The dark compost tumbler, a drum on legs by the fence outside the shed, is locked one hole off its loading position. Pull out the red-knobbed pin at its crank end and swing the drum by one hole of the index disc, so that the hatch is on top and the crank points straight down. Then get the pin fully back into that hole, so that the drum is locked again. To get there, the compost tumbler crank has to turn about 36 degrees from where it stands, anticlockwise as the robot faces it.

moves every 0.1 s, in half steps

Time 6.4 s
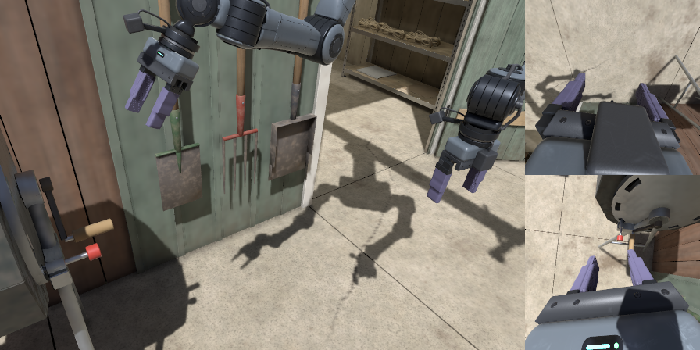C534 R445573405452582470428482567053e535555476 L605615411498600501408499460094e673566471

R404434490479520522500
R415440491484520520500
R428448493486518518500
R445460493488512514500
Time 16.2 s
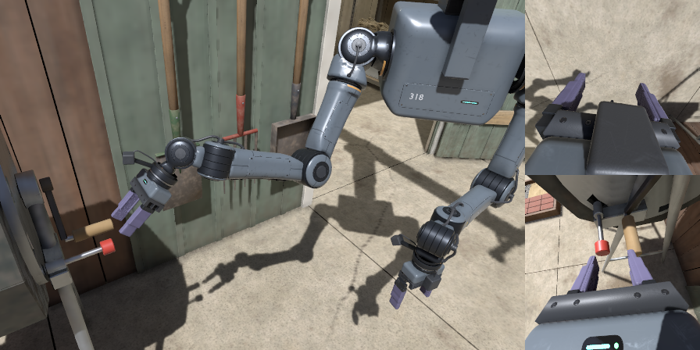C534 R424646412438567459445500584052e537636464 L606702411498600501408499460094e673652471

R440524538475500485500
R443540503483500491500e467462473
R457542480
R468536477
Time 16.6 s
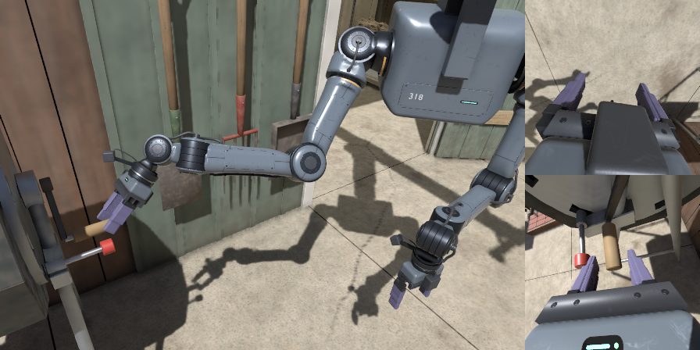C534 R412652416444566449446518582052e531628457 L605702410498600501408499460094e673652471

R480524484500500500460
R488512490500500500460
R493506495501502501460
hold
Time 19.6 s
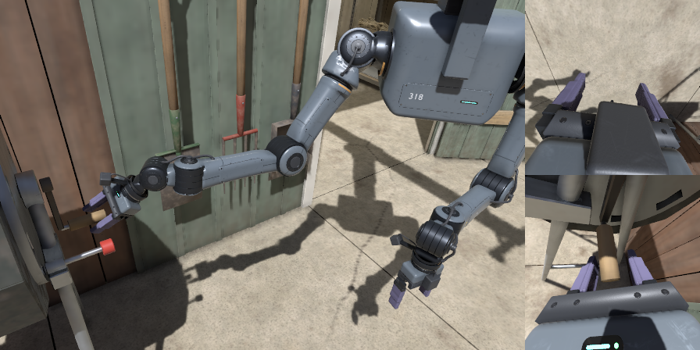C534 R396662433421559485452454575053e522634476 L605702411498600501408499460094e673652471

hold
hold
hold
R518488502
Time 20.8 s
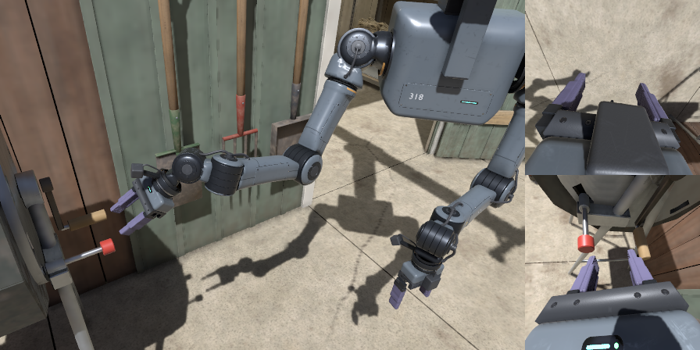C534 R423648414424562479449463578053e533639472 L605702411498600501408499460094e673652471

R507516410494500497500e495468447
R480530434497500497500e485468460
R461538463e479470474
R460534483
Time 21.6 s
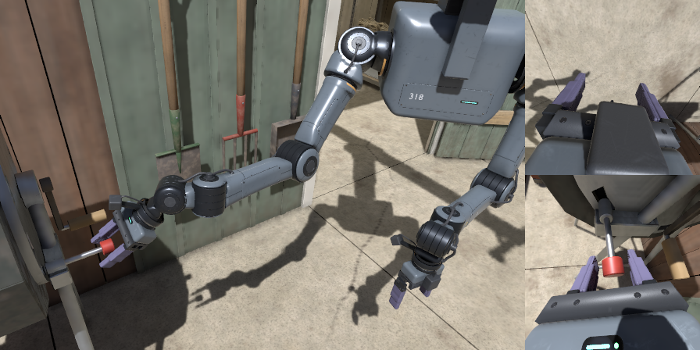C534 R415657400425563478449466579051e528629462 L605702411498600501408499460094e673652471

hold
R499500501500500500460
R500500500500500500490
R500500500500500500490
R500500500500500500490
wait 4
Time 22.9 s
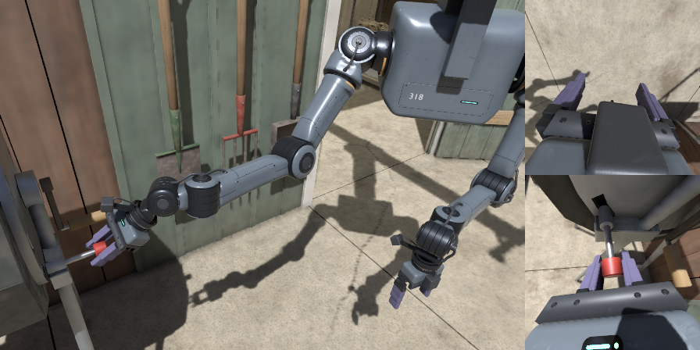C534 R410657398425563479449465579034e525626460 L605702411498600501408499460094e673652471

R479502486
R485502489
R490502492
R496500496500500500519
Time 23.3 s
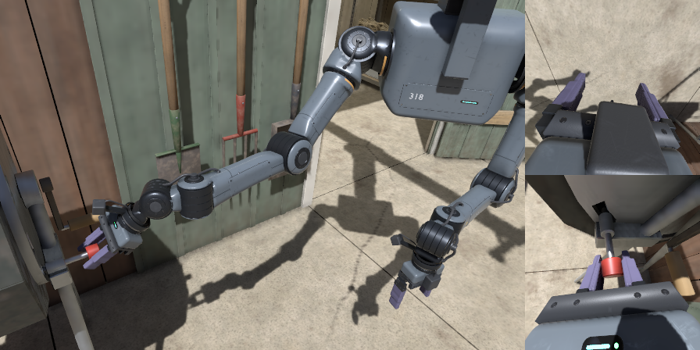C534 R408657396425563479449465579034e522621458 L606702411498600501408499460094e673652471

R494500497
hold
hold
hold
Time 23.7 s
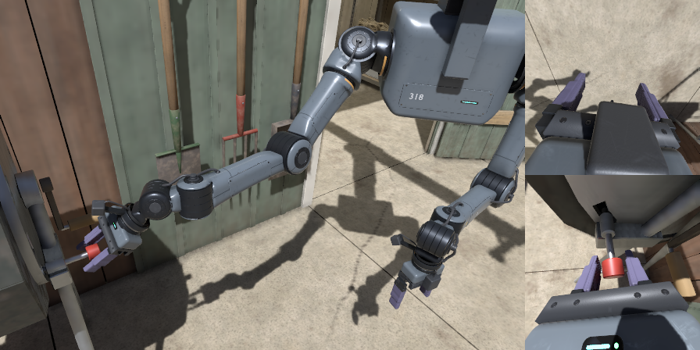C534 R408657396425563479449465579052e521621457 L605702411498600501408499460094e673653471

hold
R500500500
hold
hold
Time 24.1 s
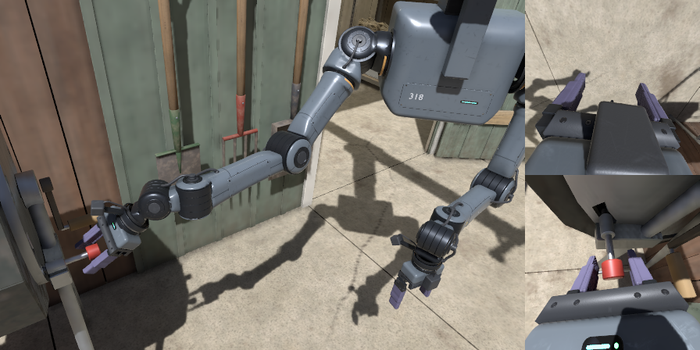C534 R407657396425563479449465579053e521621457 L605702411498600501408499460094e673652471

hold
hold
R514488503
R531476510500500500540
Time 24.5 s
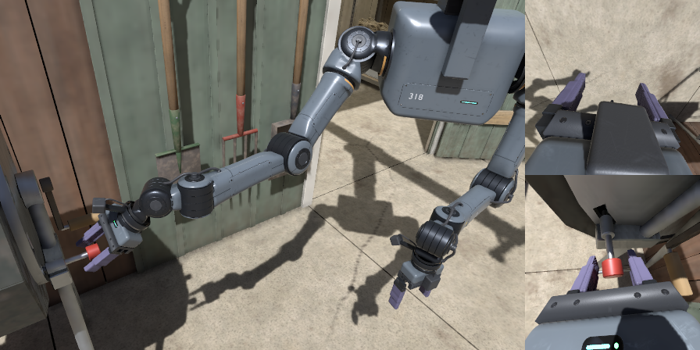C534 R409655396425563479449465579053e522622458 L605702411498600501408499460094e673652471

R545466513500500500540
R555456515500500500540e530538518
R560448518500500500540e526536522
R561448520500500500540e522530521
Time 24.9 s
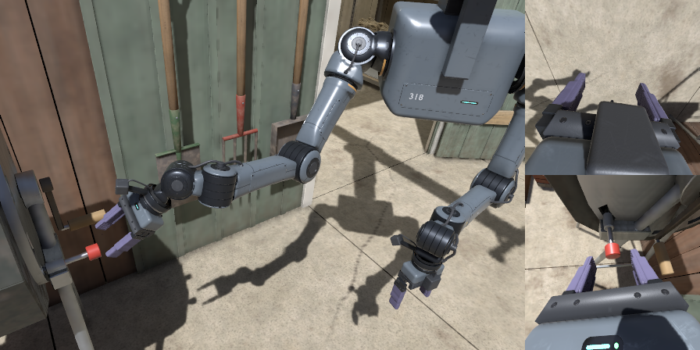C534 R422645400425562478449466579070e529630461 L605702411498600501408499460094e673653471

R559452517500500500531e513520518
R550458514
R538468512
R524478508
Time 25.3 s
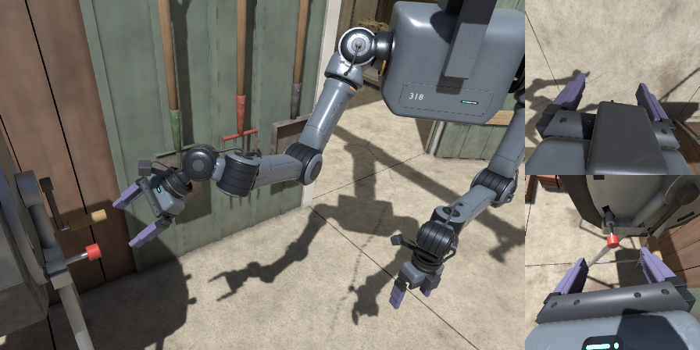C534 R431638403425562478448466579093e531634465 L605702411498600501408499460094e673652471

R510488505
hold
R500500500
hold
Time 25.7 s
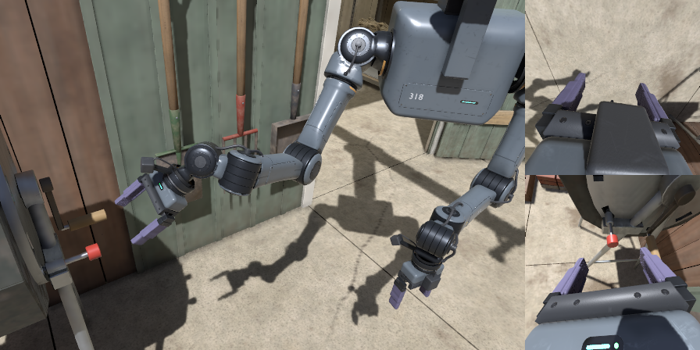C534 R432636403425562478449466579093e531634465 L605702411498600501408499460094e673652471

hold
hold
hold
hold
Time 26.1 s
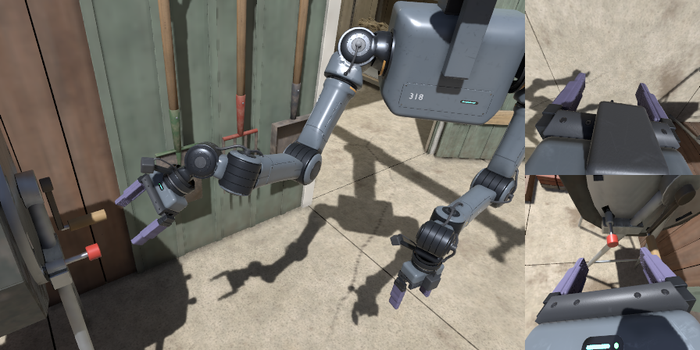C534 R432636403425562478449466579093e531634465 L605702411498600501408499460094e673652471

hold
hold
hold
hold
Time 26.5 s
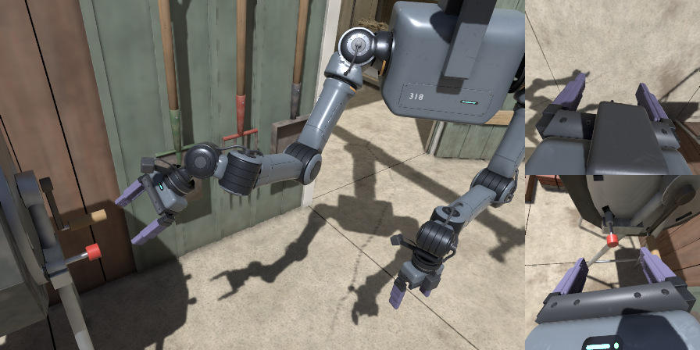C534 R432636403425562478449466579093e531634465 L605702411498600501408499460094e673652471

done
